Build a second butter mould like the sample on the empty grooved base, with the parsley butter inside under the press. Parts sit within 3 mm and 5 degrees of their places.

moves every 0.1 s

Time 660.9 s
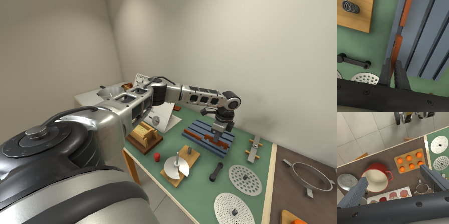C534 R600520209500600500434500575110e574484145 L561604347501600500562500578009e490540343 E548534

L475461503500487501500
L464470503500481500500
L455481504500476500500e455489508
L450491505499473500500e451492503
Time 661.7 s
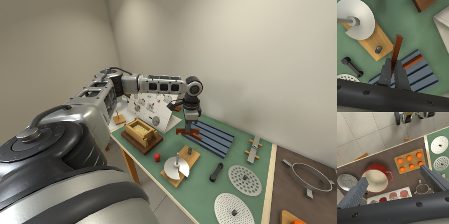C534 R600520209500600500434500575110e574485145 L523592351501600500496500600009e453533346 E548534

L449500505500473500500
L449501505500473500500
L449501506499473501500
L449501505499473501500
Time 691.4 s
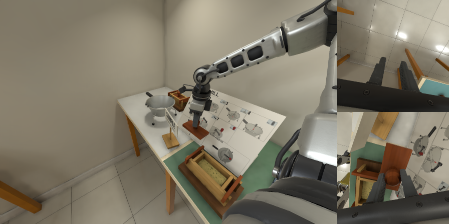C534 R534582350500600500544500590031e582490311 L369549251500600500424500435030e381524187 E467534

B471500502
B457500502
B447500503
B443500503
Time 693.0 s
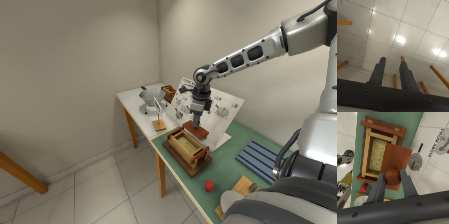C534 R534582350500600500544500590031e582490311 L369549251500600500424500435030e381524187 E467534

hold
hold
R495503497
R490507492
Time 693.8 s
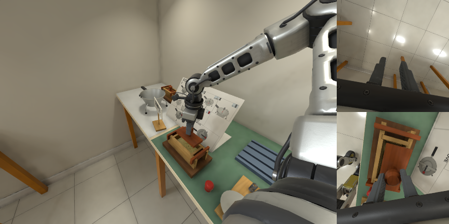C534 R526588344501600500544499590031e577491314 L369549251500600500424500435030e381524187 E467534

R493504495
hold
hold
hold
R500506500
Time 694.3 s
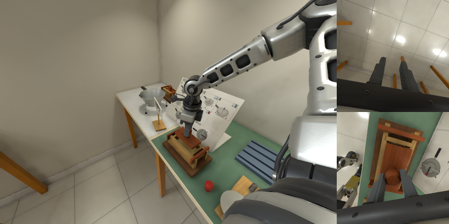C534 R524589343500600500544500590031e576492315 L369549251500600500424500435030e381524187 E467534

R500512500
R499513500
R499511500501499500500e500507505
R500510500e502510506
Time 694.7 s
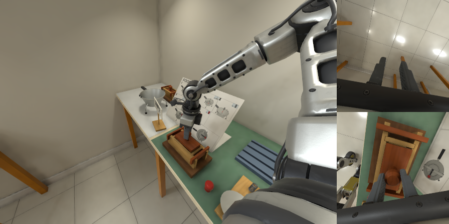C534 R524594343500600501543499590031e575494318 L369549251500600500424500435030e381524187 E467534

R501510499500500500500e502509505
R500509500e499507505
R499509500e497506504
R500508500
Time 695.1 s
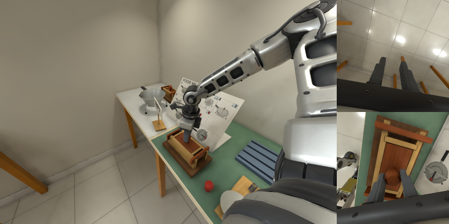C534 R524598343500600501543499590031e575497320 L369549251500600500424500435030e381524187 E467534

R501508500
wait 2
R500501500
hold
R500501500500500500531
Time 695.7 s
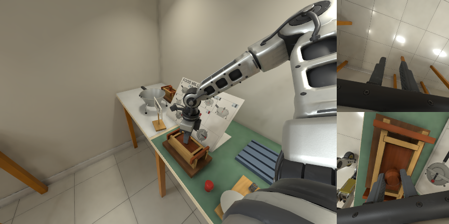C534 R524600343500600501543499590031e574498320 L369549251500600500424500435030e381524187 E467534

hold
hold
hold
R500499500
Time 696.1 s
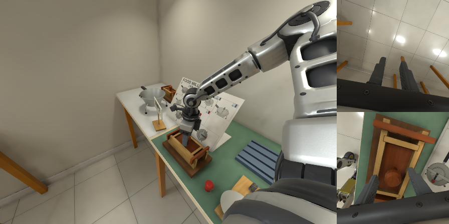C534 R524600343500600501543499590062e574498320 L369549251500600500424500435030e381524187 E467534

R500492500
R500482500
R501469497
R502460491
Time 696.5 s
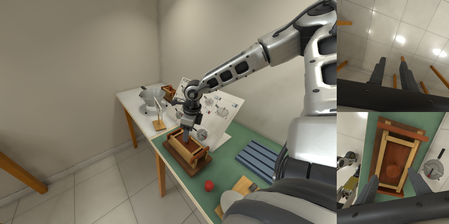C534 R525591342500600501543499590062e577495317 L369549251500600500424500435030e381524187 E467534

R505455482
R508455475
R510458472
R509464473
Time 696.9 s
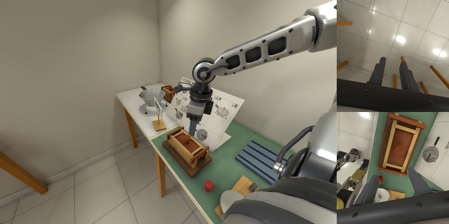C534 R528572331499600501543499590062e588490305 L369549251500600500424500435030e381524187 E467534

R507473478
R505482485
R503491493
hold
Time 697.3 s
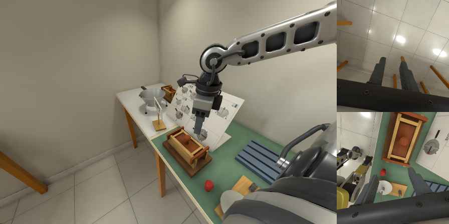C534 R530565326500600501543499590062e593488298 L369549251500600500424500435030e381524187 E467534

R500500500
hold
hold
hold
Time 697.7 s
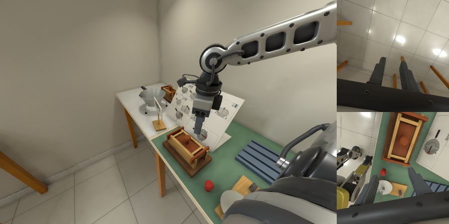C534 R530565326500600501543499590062e593488298 L369549251500600500424500435030e381524187 E467534

hold
hold
hold
hold
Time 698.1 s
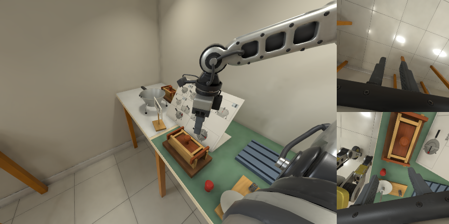C534 R530565326500600501543499590062e593488298 L369549251500600500424500435030e381524187 E467534

done
